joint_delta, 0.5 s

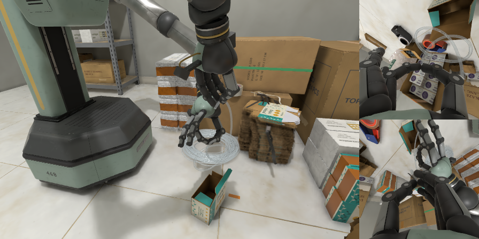R joints 86 48 -96 86 -61 12 -12, 611 -216 451, 11 39 -91, -80 58 15, 0, tips 0 -13 145, 23 -2 145, 0 3 148, -23 1 146. L joints 55 -1 -79 49 -40 -4 -16, 589 -199 293, 14 -65 -75, 75 56 -35, 0, tips 0 13 130, 23 -77 145, 0 -3 133, -23 -77 145. Torso joints 290. Camera 627 -646 603, -24 86 -46, 97 25 -3

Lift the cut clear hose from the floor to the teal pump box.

R498467487458469522500501t500504498i500500500m500495498r500500500 L495538479541546530423500t500491494i500500500m500513491r500501501
